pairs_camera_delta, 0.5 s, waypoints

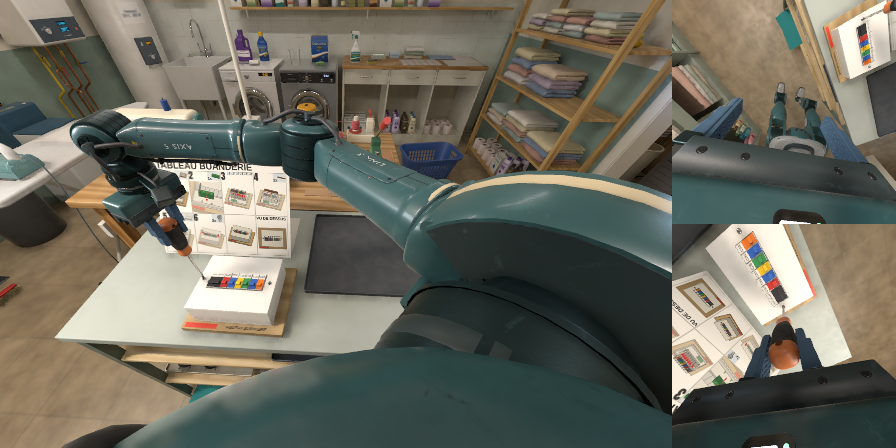R -343 19 499, -1 72 69, -36 64 -68, 32. L -334 100 131, 0 72 69, 70 -49 51, 109. Base. Head -45 44. Camera 625, 0 -72 -70

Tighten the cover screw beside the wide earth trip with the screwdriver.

R: position x=+5 y=+2 z=+6 rotation rx=-0.5 ry=+39.7 rz=+38.0 grip=-32 | L: position x=+0 y=+0 z=+0
